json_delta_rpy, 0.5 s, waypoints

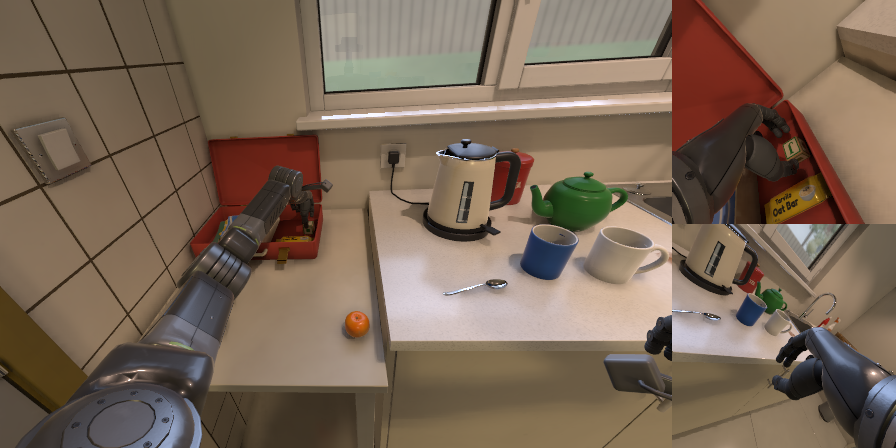R 486 -80 1023, 42 5 -91, 90 10 42, 20, tips 15 29 124, 23 64 125, 6 65 125, -10 40 66, -21 39 60. L 590 672 895, 7 5 -100, -78 -62 -9, 45, tips 15 -17 124, 24 -76 125, 6 -77 125, -10 -40 66, -21 -39 60. Base. Head 43 28. Camera 104 64 1353, 60 59 -53, 67 -74 -6

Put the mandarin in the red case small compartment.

{"right": {"position": {"x": 0.0, "y": -0.3, "z": 0.0}, "rotation": {"roll": 0.1, "pitch": 0.0, "yaw": 0.0}, "thumb": {"thumb_x": 0.0, "thumb_y": 0.1, "thumb_z": -0.3}, "index": {"index_x": 0.0, "index_y": 0.0, "index_z": 0.1}, "middle": {"middle_x": 0.0, "middle_y": -0.1, "middle_z": 0.2}, "ring": {"ring_x": -0.1, "ring_y": 0.1, "ring_z": -0.1}, "little": {"little_x": 0.2, "little_y": 0.0, "little_z": 0.2}}, "left": {"position": {"x": -16.2, "y": -27.3, "z": 62.4}, "rotation": {"roll": -1.4, "pitch": 1.4, "yaw": -2.2}, "grip": 0.79, "thumb": {"thumb_x": -0.1, "thumb_y": 16.4, "thumb_z": 0.0}, "index": {"index_x": 0.0, "index_y": -16.8, "index_z": 0.0}, "middle": {"middle_x": 0.0, "middle_y": -16.8, "middle_z": 0.0}, "ring": {"ring_x": 0.0, "ring_y": 0.0, "ring_z": 0.1}, "little": {"little_x": 0.3, "little_y": 0.0, "little_z": 0.0}}, "head": {"pan": -0.1, "tilt": 0.1}}
